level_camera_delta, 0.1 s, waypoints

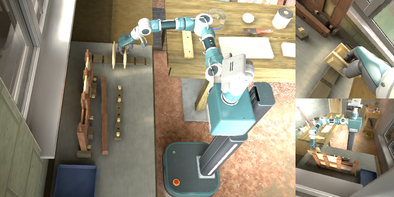R 11 1498 1167, 0 100 1, -99 0 -17, 12, tips 16 31 124, 22 59 125, 4 57 125, -13 54 122, -27 54 110. Base. Camera 1615, 8 86 50, 100 -10 0

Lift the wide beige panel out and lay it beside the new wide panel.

R499511501500500500488t500523492i499487495m500494497r501496499l500501500 B500500500
